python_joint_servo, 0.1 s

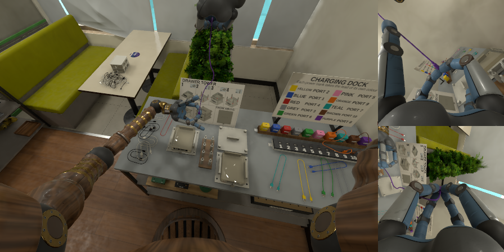R joints 40 111 -64 121 75 -96 128, 678 -77 694, 72 -1 -70, 47 -72 50, 11, tips 0 -19 178, 14 -1 179, 1 12 179, -16 -1 179. L joints 33 41 -72 69 140 -84 -11, 618 -64 277, -39 -90 18, -92 38 -9, 0, tips 0 8 161, 129 0 171, 0 -8 161, -133 0 168. Torso joints 510. Base. Head 0 54. Camera 111 0 885, 58 0 -81, 0 -100 0
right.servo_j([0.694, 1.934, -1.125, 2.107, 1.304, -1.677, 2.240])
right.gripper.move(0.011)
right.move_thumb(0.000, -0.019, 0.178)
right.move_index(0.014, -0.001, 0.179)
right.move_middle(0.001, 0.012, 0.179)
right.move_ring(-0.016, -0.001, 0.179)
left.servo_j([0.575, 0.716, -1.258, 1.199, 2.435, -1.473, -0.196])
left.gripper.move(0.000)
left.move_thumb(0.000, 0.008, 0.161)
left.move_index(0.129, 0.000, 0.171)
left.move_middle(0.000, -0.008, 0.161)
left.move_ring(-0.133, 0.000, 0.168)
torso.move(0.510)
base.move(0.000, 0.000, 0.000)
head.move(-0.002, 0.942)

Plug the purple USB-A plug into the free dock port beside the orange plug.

right.servo_j([0.697, 1.934, -1.123, 2.109, 1.305, -1.677, 2.239])
right.gripper.move(0.000)
right.move_thumb(0.000, -0.015, 0.176)
right.move_index(0.009, -0.002, 0.176)
right.move_middle(-0.001, 0.009, 0.178)
right.move_ring(-0.010, -0.002, 0.176)
left.servo_j([0.574, 0.716, -1.259, 1.201, 2.434, -1.471, -0.196])
left.move_thumb(0.000, -0.003, 0.153)
left.move_middle(0.000, 0.008, 0.148)
left.move_ring(-0.125, 0.000, 0.173)
base.move(-0.001, -0.003, 0.000)
head.move(-0.001, 0.943)
